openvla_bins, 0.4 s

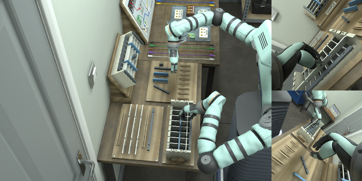R 198 -109 1844, 6 65 76, -13 76 -63, 14, tips 12 26 104, 18 53 106, 3 53 105. L 249 133 1746, -8 65 76, 98 20 -7, 14, tips 13 -26 104, 17 -52 105, 3 -53 105. Base. Camera 1523, -6 -64 -76

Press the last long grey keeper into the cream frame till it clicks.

128 128 128 128 128 128 45 128 128 128 128 128 128 128 128 128 74 119 122 129 130 120 44 128 128 128 128 128 128 128 128 128 128 128 128
